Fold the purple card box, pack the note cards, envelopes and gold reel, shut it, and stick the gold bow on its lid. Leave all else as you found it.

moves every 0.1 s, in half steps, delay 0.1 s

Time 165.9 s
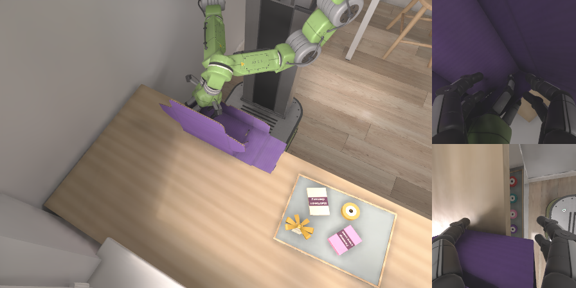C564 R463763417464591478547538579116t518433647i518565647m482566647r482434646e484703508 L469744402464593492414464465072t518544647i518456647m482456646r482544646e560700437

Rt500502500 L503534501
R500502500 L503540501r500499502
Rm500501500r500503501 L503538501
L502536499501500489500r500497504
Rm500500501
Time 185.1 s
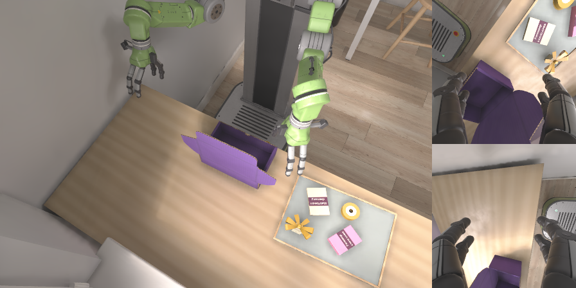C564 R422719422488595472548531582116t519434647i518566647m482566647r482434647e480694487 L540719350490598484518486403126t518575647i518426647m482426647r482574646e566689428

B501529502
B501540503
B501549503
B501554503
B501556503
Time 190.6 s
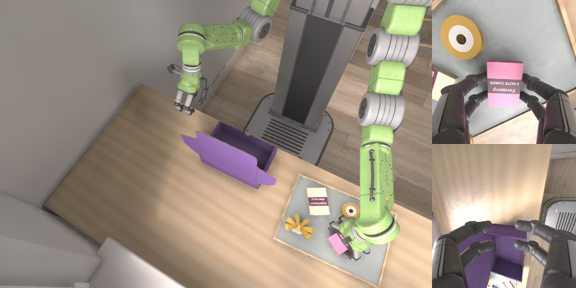C564 R464719395488595471546531583033t519475630i518525631m482525631r482475631e521694461 L585756288500600500548500412054t518536647i518465647m482465646r482535646e600683363

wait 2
L501494502
L501486502
L501472502
L499456503
L499442503
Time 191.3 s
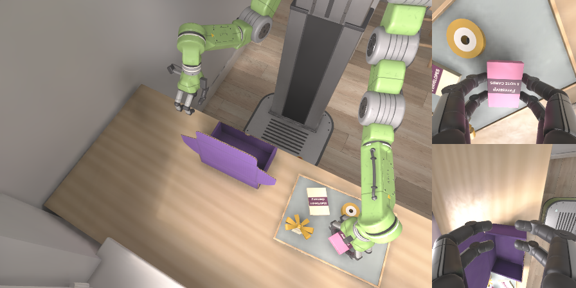C564 R464719394488595471546531583033t519475630i518525631m482525631r482475631e521694461 L585752288500600500548500412053t518535647i518466646m482466646r482534646e600683364

L501432502
L501444502
L501472502
hold
hold
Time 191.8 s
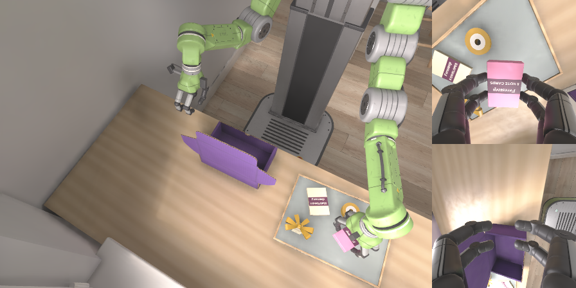C564 R464719395488595471546531583033t519475630i518525631m482525631r482475631e521694461 L585740289500600500548500412053t518535647i518466646m482466646r482534646e600680364

hold
L475490546500492500500
L451480588500484500500
L443476606500482500500
L440474604500482500500
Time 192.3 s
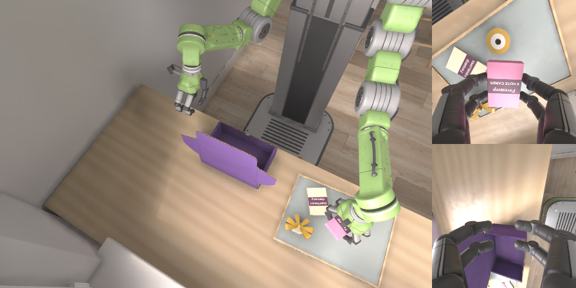C564 R464719394488595471546531583033t519475630i518525631m482525631r482475631e521694461 L578737300500600499554499416053t518535647i518467646m482466646r482534646e599682372

L440476604503482501500e494512570
L439478603504482501500
L438480599504482501500
L433482596503482501500
L422486587502482499500
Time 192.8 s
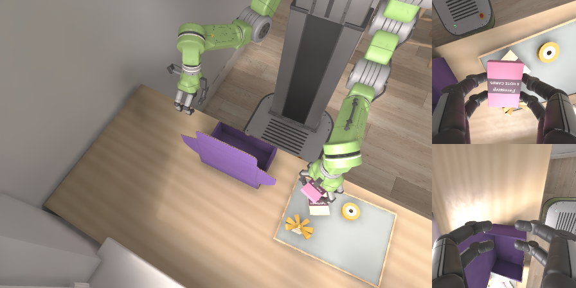C564 R464719395488595471546531583033t519475630i518525631m482525631r482475631e521694461 L563732325500600499567499426053t518535647i518467646m482466646r482534646e598685392

L410490577504482499500
L401494565503484501500
L397498558503484501500
L394500556503482501500
L394500554501482502500
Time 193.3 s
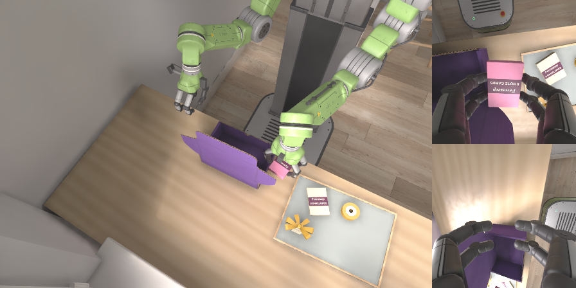C564 R464719395488595471546531583033t519475630i518525631m482525631r482475631e521694461 L536730346501600500579499439053t518535647i518467646m482466646r482534646e592681398

L394506554501484502500
Re500498500 L400518554501484502500e442498496
L415546548501488504500
L430576536501494504500
L446590529
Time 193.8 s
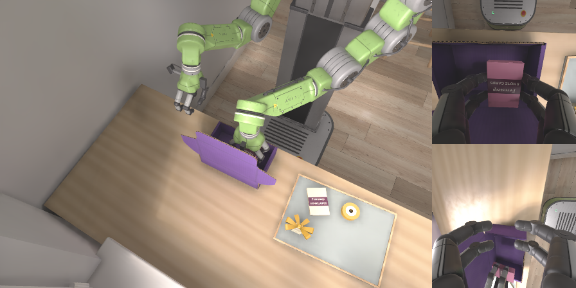C564 R464719395488595471546531583033t519475630i518525631m482525631r482475631e521694461 L510738359501600500587499450053t518535647i518466646m482466646r482534646e577679397

L461592522499500503500
L479568513
L496538506
L503518501
L503510501
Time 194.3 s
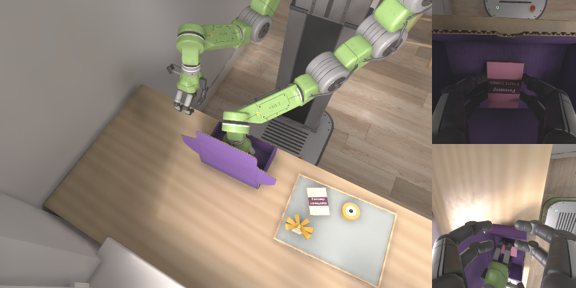C564 R464720395488595471546531583033t519475630i518525631m482525631r482475631e521694461 L502756363501600500587499450053t518535647i518467646m482466646r482534646e570683397

L502504499
hold
hold
hold
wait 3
L504498501
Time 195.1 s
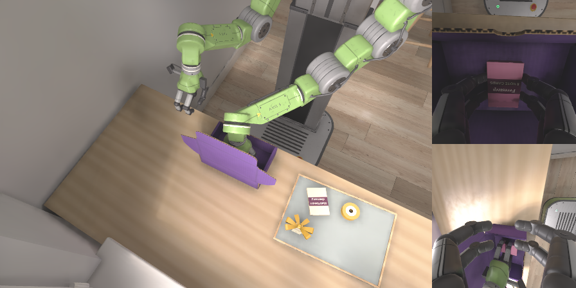C564 R464719395488595471546531583033t519475630i518525631m482525631r482475631e521694461 L502757363500600500587500450053t518535647i518467646m482466646r482534646e571684397

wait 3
Lt500493498i500511498m500511498r500489498
Lt500501500i500501500m500501500r500499500
Li500499500m500499500r500501500
Lt500501500i500498500m500498500r500501500
Lt500501500i500498500m500498500r500501500
Lt500502500i500498500m500498500r500502500
Lt500508500i500491500m500492500r500508500
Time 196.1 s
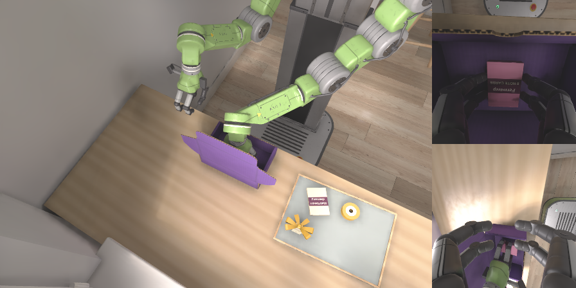C564 R464719395488595471546531583033t519475630i518525631m482525631r482475631e521694461 L503757363500600500587500450058t518538647i518464646m482463646r482537646e571684397

Lt500513500i500486500m500487500r500513500
Lt500512500i500487500m500487500r500513500
hold
Li500496500
hold
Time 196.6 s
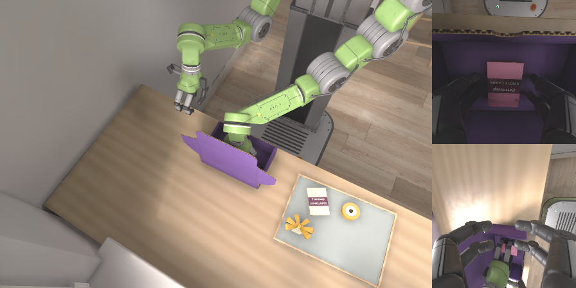C564 R464719395488595471546531583033t519475630i518525631m482525631r482475631e521694461 L503757363500600500587500450087t518552647i518449647m482449646r482551646e571684397

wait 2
L503484501
L504460499
L506432498
L511404496
L530398488500496500500
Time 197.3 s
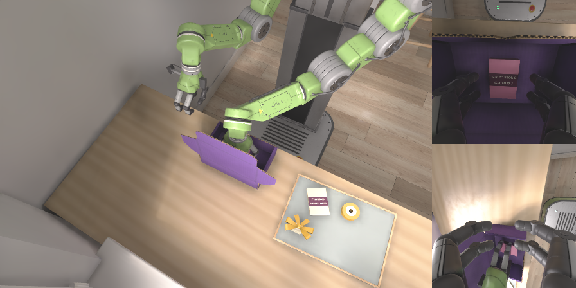C564 R464720395488595471546531583033t519475630i518525631m482525631r482475631e521694461 L503748363500600500587500450088t518552647i518448647m482448646r482552646e572682397

L554414473500492500500
L580442461501488497500
L598474452501484497500
L607494447501482497500
L609500447501482497500
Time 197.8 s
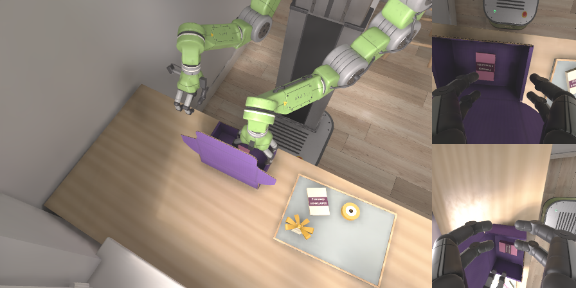C564 R464719395488595471546531583033t519475630i518525631m482525631r482475631e521694461 L519729354499600499591500458088t518552647i518448647m482448646r482552646e583678398

Re500498500 L611500448501482497500e549514502
L609500449499482498500
L606504446499480498500
L602508440499478498500
L595518432499476498500
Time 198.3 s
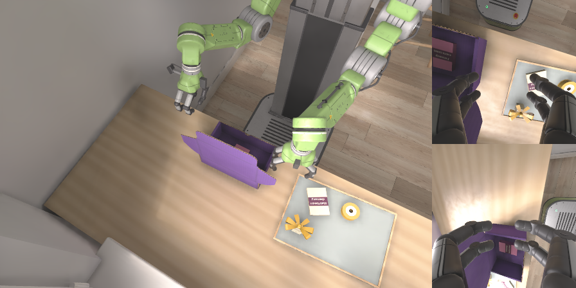C564 R464719395488595471546531583033t519475630i518525631m482525631r482475631e521694461 L548729340499600500597501475088t518552647i518448647m482448646r482552646e596681399

L583530421499474498500
L564534426499476498500
L544528443499482498500
L527516466497488499500
L513506487
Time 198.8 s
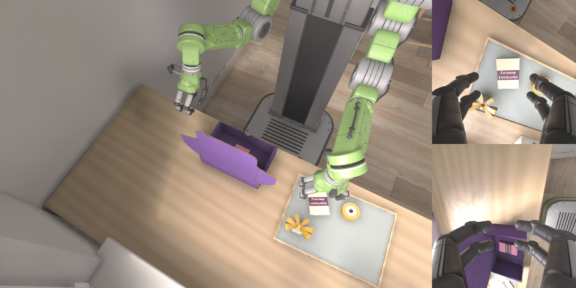C564 R464719394488595471546531583033t519475630i518525631m482525631r482475631e521694461 L567737321500600501600500495088t518552647i518448647m482448646r482552646e599682390

hold
hold
L501500502500500500500
L500500500
hold
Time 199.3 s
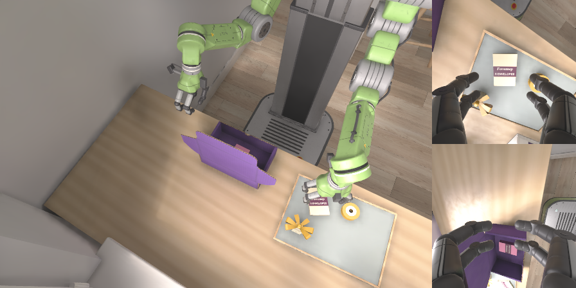C564 R464719395488595471546531583033t519475630i518525631m482525631r482475631e521694461 L569737319500600500600500498088t518552647i518448647m482448646r482552646e599683390

L501514504t500492500i500505500m500506500r500494500
L503540509500498500500
L504556511500496500500t500495500i500505500m500506500r500494500
L503558508i500505500m500506500r500495500
L501552502i500505500m500505500r500495500
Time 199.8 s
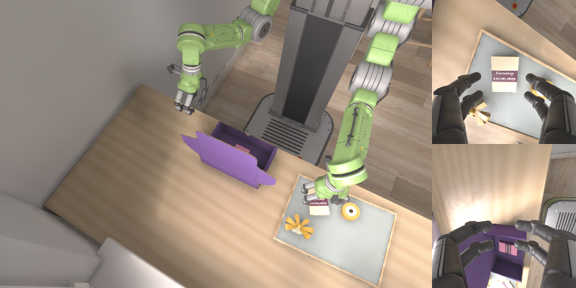C564 R464719395488595471546531583033t519475630i518525631m482525631r482475631e521694461 L569744320500600501600500499077t518545647i518452647m482453646r482547646e600686391

L503542501t500499500i500505500m500505500r500495500
L503528501t500497500i500505500m500505500r500495500
L501518502t500496500i500505500m500505500r500495500
L501510502t500495500i500505500m500505500r500495500
Lt500495500i500505500m500500501r500499500
